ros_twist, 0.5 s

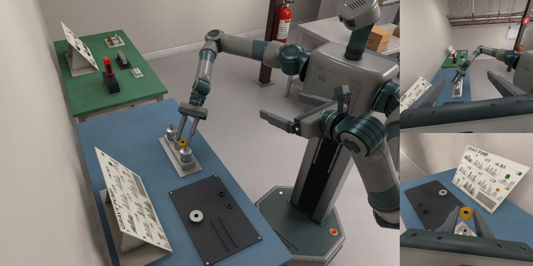R 601 -386 191, 73 35 -59, 43 -90 0, 42. L 547 36 577, -24 -92 -31, -97 22 9, 128. Base. Camera 1185 405 1076, -50 -57 -65, -75 66 -1

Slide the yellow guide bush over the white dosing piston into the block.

right_twist: {linear: {x: -0.077, y: -0.157, z: 0.000}, angular: {x: 0.00, y: 0.00, z: -0.20}}
right_gripper: {position: 0.032}
left_twist: {linear: {x: 0.000, y: 0.000, z: 0.000}, angular: {x: 0.00, y: 0.00, z: 0.00}}
left_gripper: {position: 0.128}
cmd_vel: {linear: {x: 0.000, y: 0.000}, angular: {z: 0.000}}
